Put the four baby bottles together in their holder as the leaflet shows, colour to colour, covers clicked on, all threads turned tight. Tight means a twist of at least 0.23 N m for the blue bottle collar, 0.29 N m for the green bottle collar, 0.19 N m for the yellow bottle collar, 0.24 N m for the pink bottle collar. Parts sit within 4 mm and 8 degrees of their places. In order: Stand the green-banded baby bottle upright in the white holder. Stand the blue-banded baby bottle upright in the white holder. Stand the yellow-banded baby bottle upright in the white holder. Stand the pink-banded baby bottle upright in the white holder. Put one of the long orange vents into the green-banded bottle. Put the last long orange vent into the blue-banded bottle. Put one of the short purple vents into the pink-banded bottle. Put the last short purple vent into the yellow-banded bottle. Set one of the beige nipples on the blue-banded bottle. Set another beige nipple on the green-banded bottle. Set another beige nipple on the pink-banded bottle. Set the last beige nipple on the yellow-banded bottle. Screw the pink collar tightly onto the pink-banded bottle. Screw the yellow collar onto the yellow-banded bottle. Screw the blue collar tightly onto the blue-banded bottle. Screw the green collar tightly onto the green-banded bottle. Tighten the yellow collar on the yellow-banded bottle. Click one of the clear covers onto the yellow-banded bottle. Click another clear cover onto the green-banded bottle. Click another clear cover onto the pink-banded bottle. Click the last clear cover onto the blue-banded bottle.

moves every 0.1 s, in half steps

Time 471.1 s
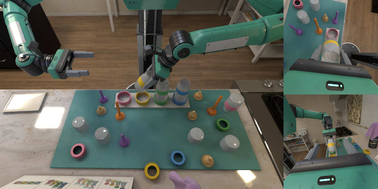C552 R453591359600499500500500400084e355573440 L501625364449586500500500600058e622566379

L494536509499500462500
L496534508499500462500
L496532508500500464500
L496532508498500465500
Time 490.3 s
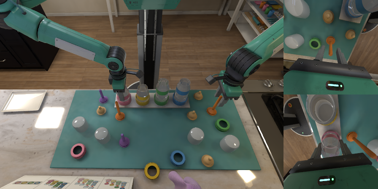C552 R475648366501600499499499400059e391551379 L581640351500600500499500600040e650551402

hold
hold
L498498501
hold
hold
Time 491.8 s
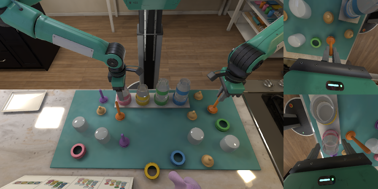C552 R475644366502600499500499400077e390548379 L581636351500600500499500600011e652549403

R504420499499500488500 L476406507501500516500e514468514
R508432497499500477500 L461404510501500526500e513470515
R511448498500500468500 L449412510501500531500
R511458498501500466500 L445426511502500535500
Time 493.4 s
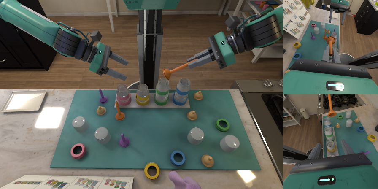C552 R484603361584555500500500400071e361554412 L538592356416554500500500600011e657553412

R509460496499500462500 L450474512501500538500
R509458496499500462500 L450474512501500538500
R508458497499500462500 L452474511501500538500
R508458497499500462500 L453476510500500536500e479558495
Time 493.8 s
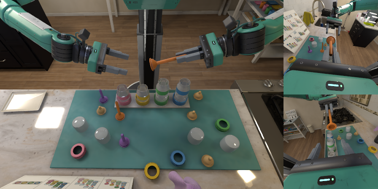C552 R485594360595530500500500400071e360563417 L527586358404530500500500600011e654564412

R508458497498500465500e508544512 L453480510500500536500
R508460497498500465500e509542511 L455484511502500535500
R505464497499500469500 L463494510501498531500
R504474499499500477500 L477506508500498522500
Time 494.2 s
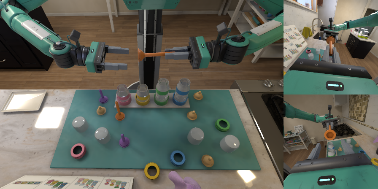C552 R486586359600506500500500400071e361571420 L518584359400505500500500600011e648578412

R504484502500500486500 L489510505501500512500
L497506502501500504500
hold
hold
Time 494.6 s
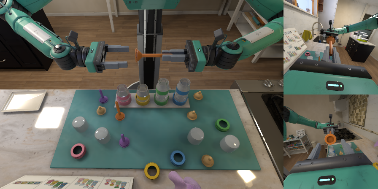C552 R487584358600499500500500400071e362574421 L516585359400500499499500600011e646583413

hold
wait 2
R511494502
R526492502
R530492502
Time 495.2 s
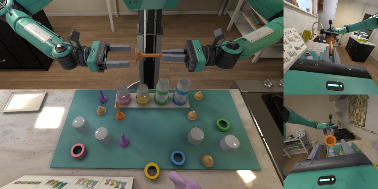C552 R488583358600499499499500400071e363575419 L516585359400500499499500600011e646583413

R528496503
R523496502498500501500
R517496503
hold
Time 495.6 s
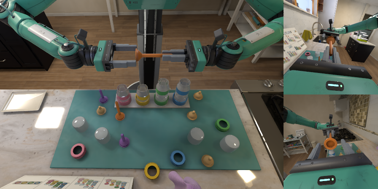C552 R494583358600500500500499400071e365576416 L516585359400500499499500600011e646583413

hold
hold
R499500503500500500466
hold
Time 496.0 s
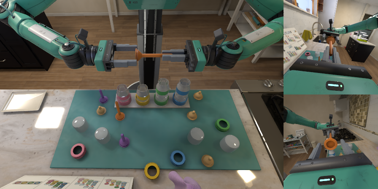C552 R494583359600500500500499400056e365576416 L516585359400500499499500600011e646583413

hold
hold
L501498504498500501530
hold
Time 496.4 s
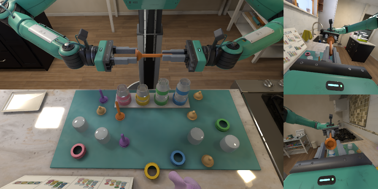C552 R494583359600500500500499400040e365576416 L516585359400500499499500600022e646583413

R501498502500500500495 L499498503
hold
L508498502
L527498501
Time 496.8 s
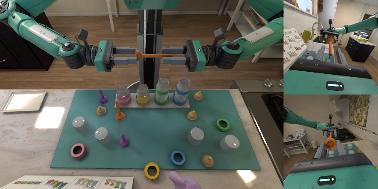C552 R494583358600500500500499400040e366576416 L517585359400500499499500600040e647583414

R498498504499500503500 L552498501
R493500504500500507500 L575498500
R497504507500500514500 L592498501
R507506507500498524500 L597496500e541466547
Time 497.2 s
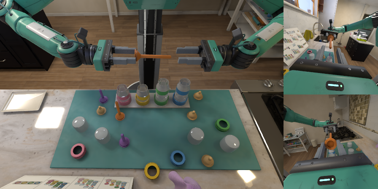C552 R494583359600505500500499400040e364573416 L532585359400500499499500600040e654579423

R516508506502498532500 L595494499e539460544
R521510505502500535500 L597492497
R526510507500500536500 L597490497
R527508508500500536500e519406439 L591492499
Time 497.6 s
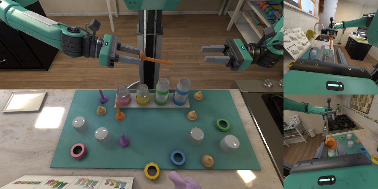C552 R498586360595530500501500400040e365558406 L553584359400500499499500600040e662570434

R524508508501500538500e530400437 L576494502
R524508508501500538500e536396439 L556496501e506486513
R523508506500500536500e548394439 L532496500e506488508
R522510507500500536500 L513498501
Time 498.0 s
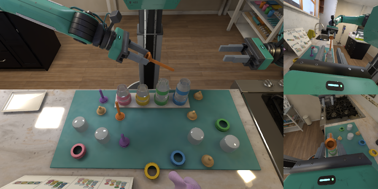C552 R504588361584554500501499400040e373536393 L566583359400500499499500600040e665565439

R522508507501500538500
R522508507501502538500
R523506509501502538500
R523506509500500536500
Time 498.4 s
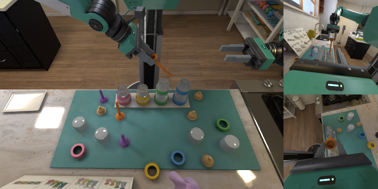C552 R509590363566575500500500400040e389514383 L566583359400500499499500600040e665565439

R520506508502500535500
R519504507502500535500e592434472
R519504507500500536500e597438476
R520504508500500536500
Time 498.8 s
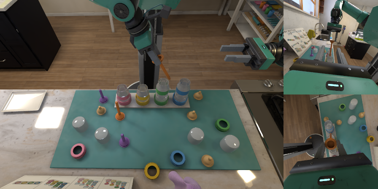C552 R514592364543590500500500400040e409499378 L566583359400500499499500600040e665565439

R520504508500500536500
R517502508500500536500
R517502508499500534500
R517502508500502532500
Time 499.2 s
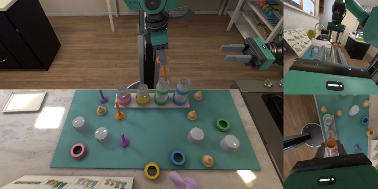C552 R519593365518598499500499400040e429491375 L566583359400500499499500600040e665565439

R514500507500500529500
R511500505500500522500
R505498504501500512500
R501498504501500504500
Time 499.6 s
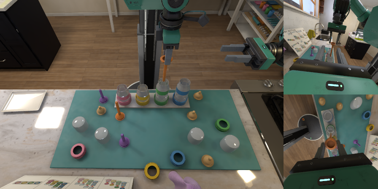C552 R522593366501600499499499400040e442489375 L567583359400500499499500600040e665565439

hold
hold
hold
hold
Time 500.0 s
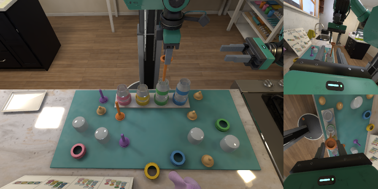C552 R522593366501600499499499400040e443489375 L566583359400500499499500600040e665565439

R497516502499500503500
R495534503
R495554503e524524486
R495566503
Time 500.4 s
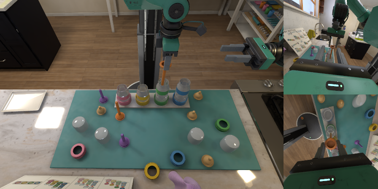C552 R521602366499600499499499400040e446491373 L566583359400500499499500600040e665565439

R496574505500500500500
R498574504
R498568504
R498560504
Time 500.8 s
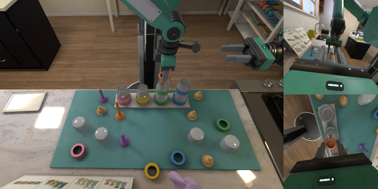C552 R521618366499600500499500400040e451500369 L566583359400500499499500600040e665565439

R498544504
R497528502
R497516502
R498514504
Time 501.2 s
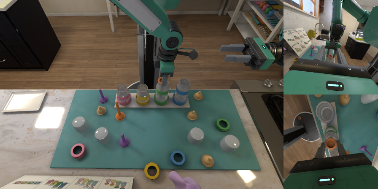C552 R521624366499600500499500400040e454505368 L566583359400500499499500600040e665565439

R498508504
R497504502500500500520
Re507502500
R498500501
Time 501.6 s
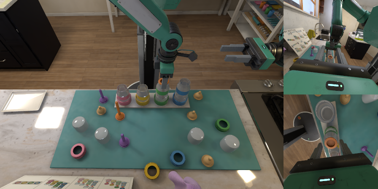C552 R521626366499600500499500400060e455506367 L566583359400500499499500600040e665565439

hold
R497494502
R493482500
R483470497
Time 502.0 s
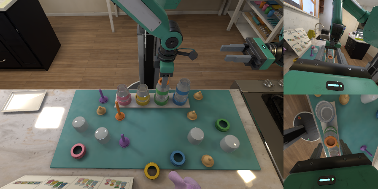C552 R520623366499600500499500400060e454504368 L566583359400500499499500600040e665565439

R463474488
R441488480e433510497
R422498470e395542491
R412506465500500500480e383556494
